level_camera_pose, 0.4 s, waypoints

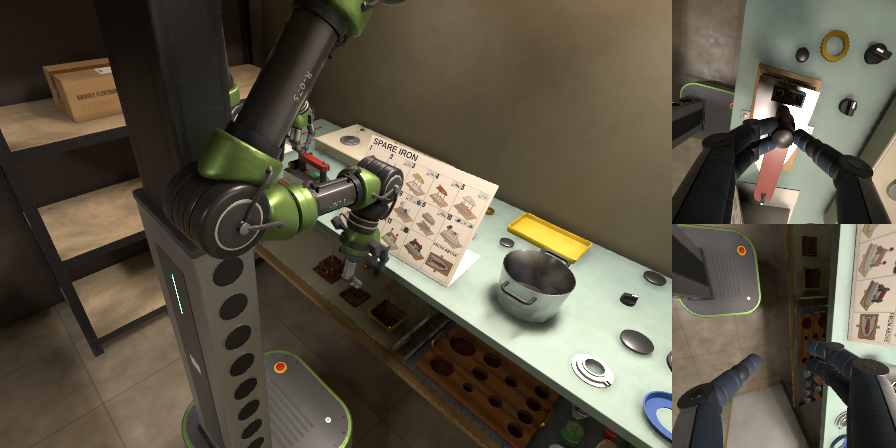R 97 611 668, 22 95 22, 67 -31 67, 49, tips 0 -34 146, 12 32 147, -12 32 147. L -89 629 1323, 0 100 0, 61 0 80, 15, tips 0 17 145, 12 -15 147, -12 -15 146. Base. Camera 775, 3 59 81, 100 -4 0
R524653417522595522567469567049t500500500i500500500m500500500 L478657581500600500561500580015t500500500i500500500m500500500 B500500500

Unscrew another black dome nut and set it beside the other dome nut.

R524653417522595522567469567050 L478657581500600500568500573001
